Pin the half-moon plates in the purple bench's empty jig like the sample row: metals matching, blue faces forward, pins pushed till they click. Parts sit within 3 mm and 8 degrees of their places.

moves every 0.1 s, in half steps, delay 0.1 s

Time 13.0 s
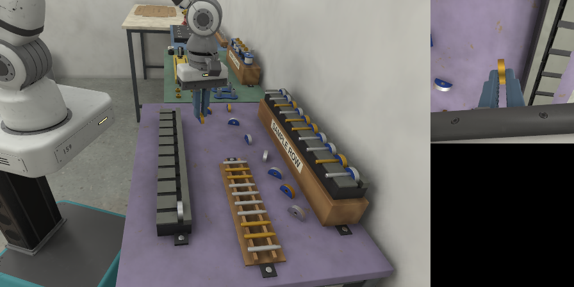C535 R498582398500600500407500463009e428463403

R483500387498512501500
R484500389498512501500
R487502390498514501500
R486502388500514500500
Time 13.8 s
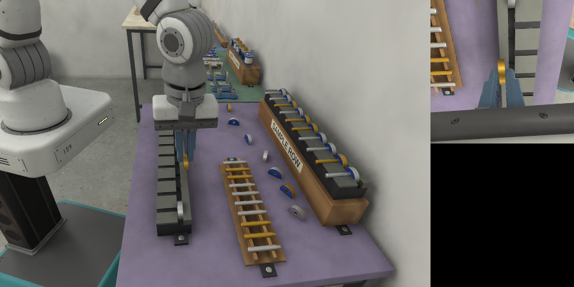C535 R492583353500600501402500480009e428465385

R494518447
R497514477
R499506494500502500500
hold
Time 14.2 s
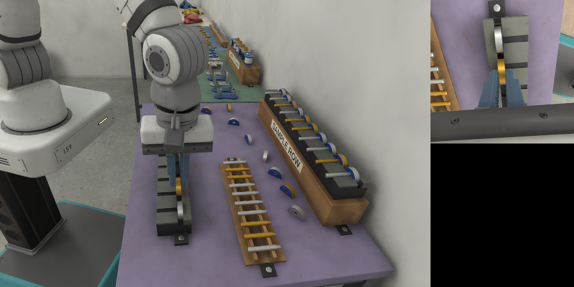C535 R491585340500600500401500483009e430468379

hold
hold
R500504500
R498510501
R498512501
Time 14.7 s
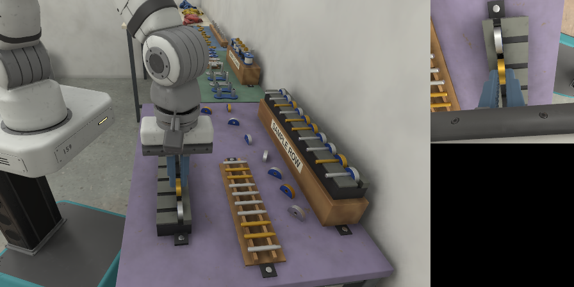C535 R491586340500600500401500484009e431468379

R498510501
R503506501
R505504502
R505504502
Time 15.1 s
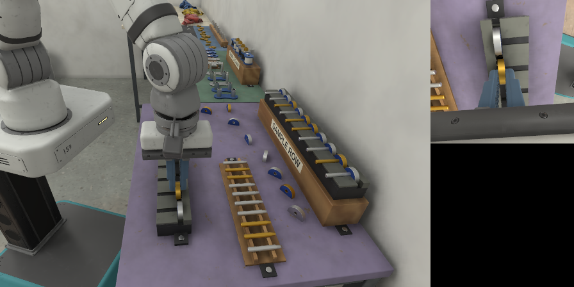C535 R491588341500600500401500484009e432469378

R503506501
R500508500
R500510500
R500510500
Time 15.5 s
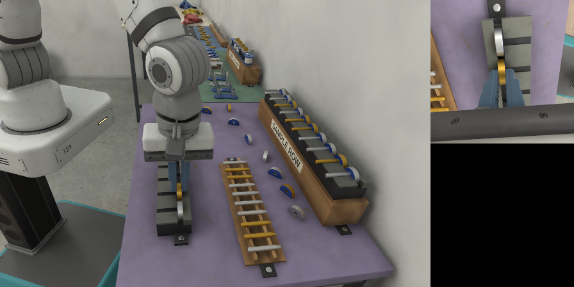C535 R491589341500600500401500484009e432469378

R498510501500500500510
R498506501500500500507
hold
hold
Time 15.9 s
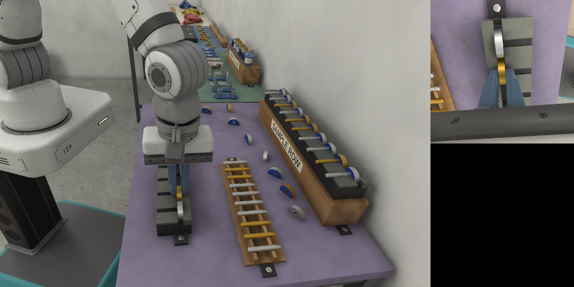C535 R491591341500600500401500484013e433470377

R503500501500500500508
R506486508
R514472520
R531472547
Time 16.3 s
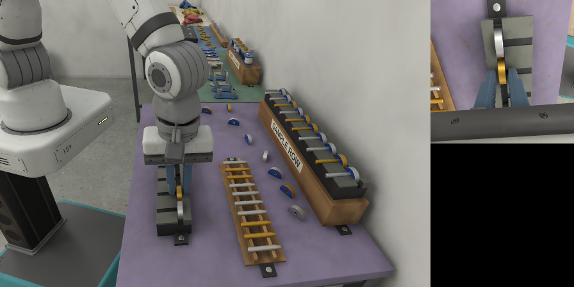C535 R492590341500600500401500484016e433469378

R549486574500498500500
R562498592500496500500
R563500594500494500500
R561498595
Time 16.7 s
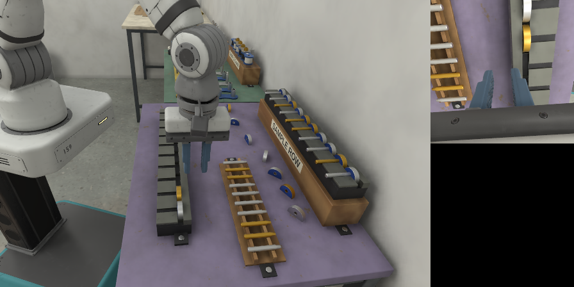C535 R500587354500600500402500483024e435469384

R561498595502496499500
R563500594502496499500
R560500593500496500500
R560500593500496500500
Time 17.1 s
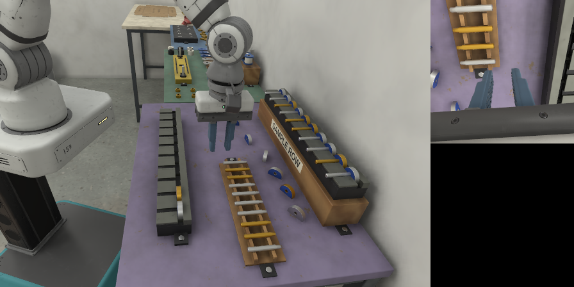C535 R512586373500600500402500480024e441471392

R561500595502496499500
R562500592502496499500
R558502587500496500500
R547504570
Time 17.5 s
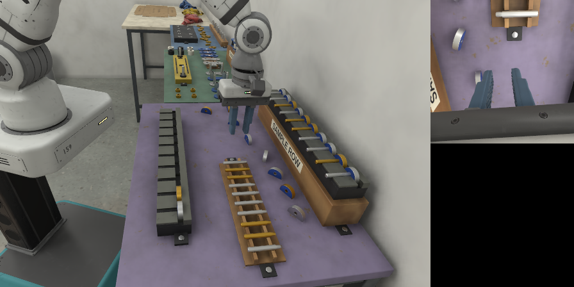C535 R524586393500600500403500477024e448475400

R533506548
R516504523
hold
hold
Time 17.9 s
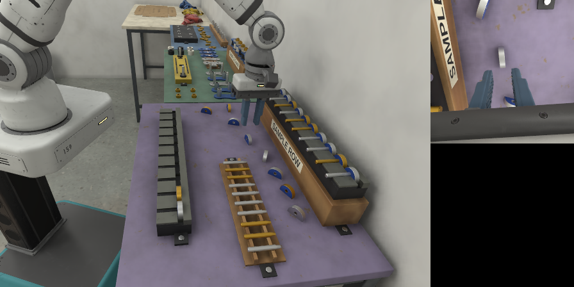C535 R532587404500600500403500476024e453478405

R499500498
hold
R500512496
R500530487
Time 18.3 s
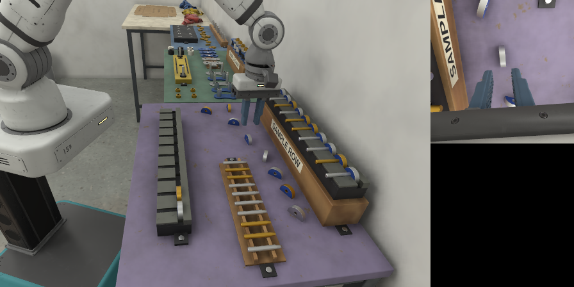C535 R531587404500600500403500476024e453478405

R500544482
R501546488
R500534496
R500518500500498500500
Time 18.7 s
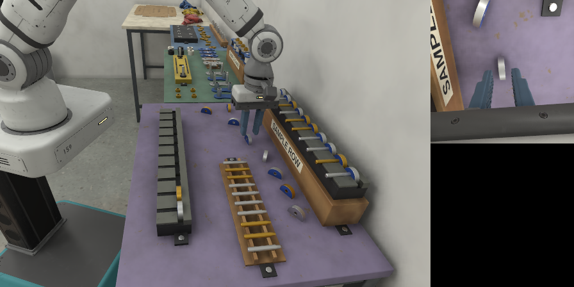C535 R532595401500600500403500476024e457481403

hold
R500498500
R500498500500500500476
hold
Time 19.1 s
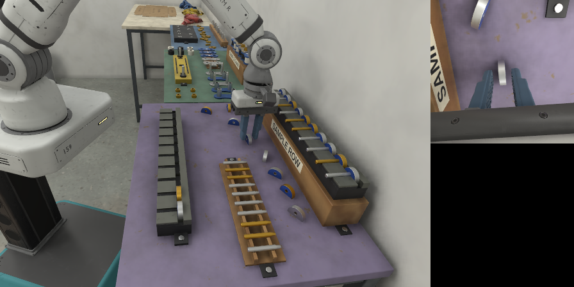C535 R532597401500600500403500475024e458482403

hold
hold
hold
hold
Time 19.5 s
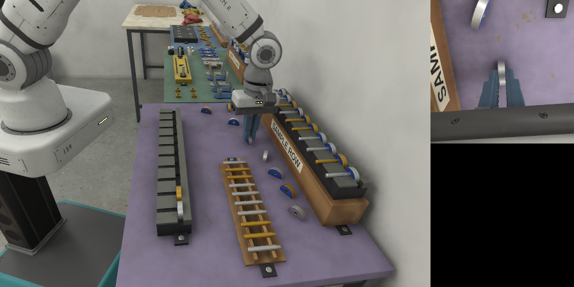C535 R532597401500600500403500475009e458482403

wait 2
R497478499
R496456496
R482434478500502500500
R463434458500504500500
R445452436
